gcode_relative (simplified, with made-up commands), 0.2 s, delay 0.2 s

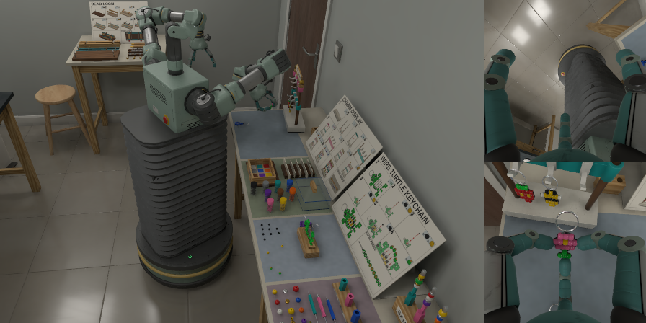R 513 -88 911, 58 -40 -71, -74 -61 -26, 33, tips 0 -26 132, 22 13 132, -20 11 132. L 328 318 1036, 0 0 -100, 76 -65 0, 142, tips 0 82 146, 71 -41 147, -71 -41 147. Base. Camera -670 -1365 1867, 49 63 -61, 80 -60 3

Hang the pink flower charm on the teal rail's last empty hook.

T1 G91 G1 X12.1 Y-11.1 Z-8.3 A-1.2 B-4.3 C-0.5 S18.3
